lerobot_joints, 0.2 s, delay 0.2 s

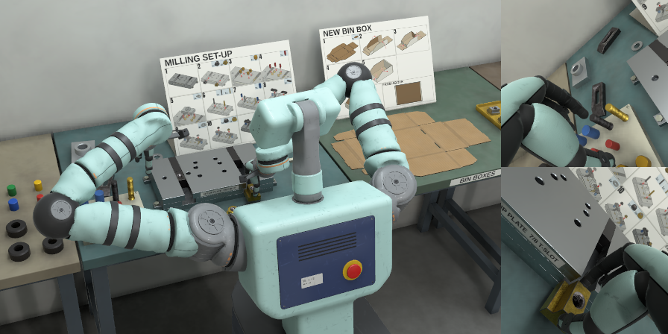R joints 136 39 -100 131 -139 95 -82, 429 -3 46, 3 -2 -100, 100 -4 3, 21, tips 13 16 104, 14 61 105, 5 38 53. L joints 131 110 -77 139 127 -107 105, 420 296 202, 0 0 -100, -97 -23 0, 30, tips 13 -10 105, 12 -69 106, 5 -36 62. Torso joints 115. Base. Camera -820 530 1135, 74 -31 -60, -36 -93 4
{"right_j1.pos": 136.2, "right_j2.pos": 39.0, "right_j3.pos": -100.4, "right_j4.pos": 131.0, "right_j5.pos": -138.7, "right_j6.pos": 94.8, "right_j7.pos": -81.9, "right_grip.pos": 25, "right_thumb_x.pos": 13.1, "right_thumb_y.pos": 16.3, "right_thumb_z.pos": 104.1, "right_index_x.pos": 13.6, "right_index_y.pos": 61.0, "right_index_z.pos": 105.3, "right_middle_x.pos": 5.3, "right_middle_y.pos": 37.9, "right_middle_z.pos": 52.7, "left_j1.pos": 131.3, "left_j2.pos": 110.0, "left_j3.pos": -76.7, "left_j4.pos": 139.0, "left_j5.pos": 126.9, "left_j6.pos": -107.4, "left_j7.pos": 105.2, "left_grip.pos": 37, "left_thumb_x.pos": 12.8, "left_thumb_y.pos": -10.5, "left_thumb_z.pos": 104.9, "left_index_x.pos": 12.4, "left_index_y.pos": -69.0, "left_index_z.pos": 105.7, "left_middle_x.pos": 5.2, "left_middle_y.pos": -36.3, "left_middle_z.pos": 62.1, "t1.pos": 115.1, "forward.pos": 0.0, "left.pos": 0.0, "turn_left.pos": 0.0}

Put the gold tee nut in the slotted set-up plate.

{"right_j1.pos": 135.8, "right_j2.pos": 39.5, "right_j3.pos": -100.8, "right_j4.pos": 129.3, "right_j5.pos": -138.5, "right_j6.pos": 93.7, "right_j7.pos": -83.4, "right_grip.pos": 8, "right_thumb_x.pos": 15.0, "right_thumb_y.pos": 35.1, "right_thumb_z.pos": 99.1, "right_index_x.pos": 15.2, "right_index_y.pos": 43.8, "right_index_z.pos": 100.7, "right_middle_x.pos": 5.3, "right_middle_y.pos": 37.9, "right_middle_z.pos": 52.6, "left_j1.pos": 131.3, "left_j2.pos": 110.0, "left_j3.pos": -76.8, "left_j4.pos": 139.0, "left_j5.pos": 126.9, "left_j6.pos": -107.3, "left_j7.pos": 105.2, "left_grip.pos": 37, "left_thumb_x.pos": 12.9, "left_thumb_y.pos": -10.2, "left_thumb_z.pos": 104.9, "left_index_x.pos": 12.5, "left_index_y.pos": -69.1, "left_index_z.pos": 105.6, "left_middle_x.pos": 5.2, "left_middle_y.pos": -36.3, "left_middle_z.pos": 62.2, "t1.pos": 115.2, "forward.pos": 0.1, "left.pos": 0.0, "turn_left.pos": 0.0}
